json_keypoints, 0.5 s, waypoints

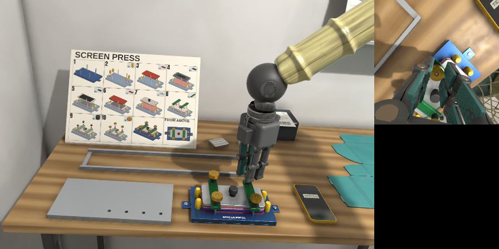R 636 -233 86, 0 0 -100, -100 2 0, 21. Base. Camera 172 249 533, 76 -47 -46, -49 -87 7
{"arm": {"points": [637.0, -233.2, 205.9, 657.0, -233.6, 85.8, 616.0, -232.9, 86.0]}, "base": [0.0, 0.0, 0.000]}

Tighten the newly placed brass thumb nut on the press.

{"arm": {"points": [636.1, -232.9, 206.6, 649.9, -240.3, 86.6, 621.5, -226.5, 86.6]}}
